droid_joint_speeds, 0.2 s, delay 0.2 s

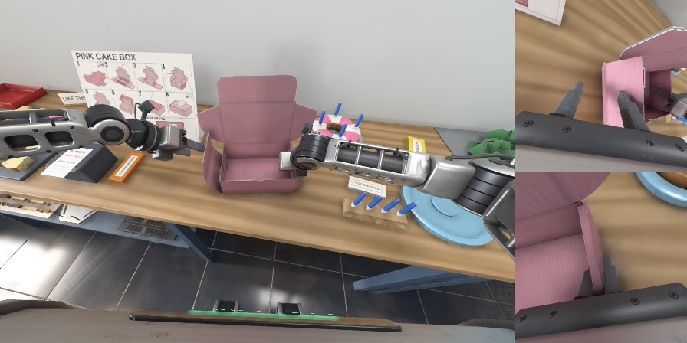R joints 61 34 -85 104 36 -74 71, 492 -99 25, 49 4 -87, 8 -100 0, 9. L joints 92 67 -112 114 80 -31 47, 474 202 109, 45 -46 -76, -17 -88 44, 56. Torso joints 462. Base. Head 2 52. Camera 114 3 478, 62 2 -79, 3 -100 0

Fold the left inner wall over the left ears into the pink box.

[0.00, 0.00, 0.00, 0.00, 0.00, 0.00, 0.00, 0.93, 0.00, -0.37, 0.05, 0.04, -0.55, -0.20, 0.80, 0.33, -0.003, 0.000, 0.000, 0.00, 0.00, 0.00]
